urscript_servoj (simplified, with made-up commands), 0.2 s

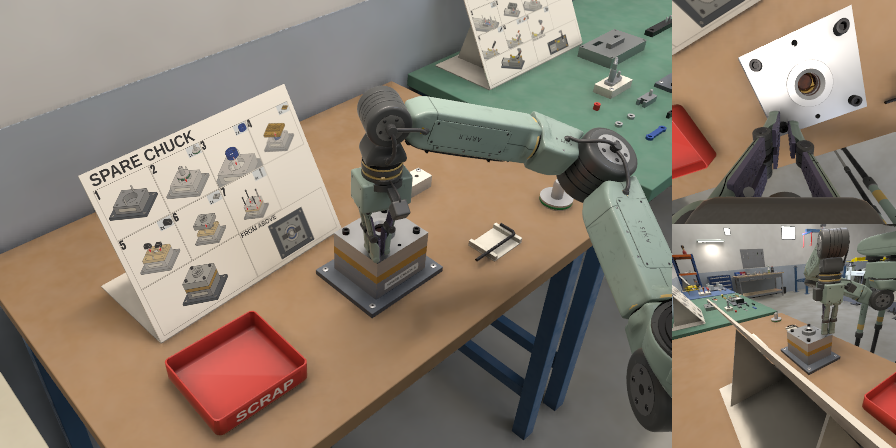R joints 39 109 -72 93 -69 106 -98, 707 97 119, 0 0 -100, -37 -93 0, 10. Torso joints 565. Base. Camera 81 730 880, 59 -51 -63, -66 -75 -1
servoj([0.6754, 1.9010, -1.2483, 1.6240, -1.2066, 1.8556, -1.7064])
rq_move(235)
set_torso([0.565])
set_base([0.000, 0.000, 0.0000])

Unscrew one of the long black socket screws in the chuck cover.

servoj([0.6734, 1.9046, -1.2527, 1.6211, -1.2041, 1.8529, -2.1876])
rq_move(211)
set_base([0.000, 0.000, 0.0001])
